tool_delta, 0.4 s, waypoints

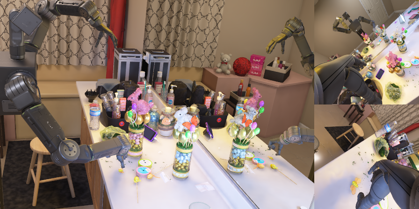R -88 933 1495, 22 97 7, -32 0 95, 35, tips 13 7 94, 13 72 95, 5 37 62, -9 34 56, -18 32 50. L -225 379 1723, 0 100 0, -95 0 -30, 81, tips 13 10 103, 18 -89 104, 3 -89 105, -11 -90 102, -24 -88 86. Camera 978, 4 36 93, 99 -10 0

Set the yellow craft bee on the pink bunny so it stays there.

R503500521499499500483t501515498i502485497m500500498r500500498l500501499 L500500500
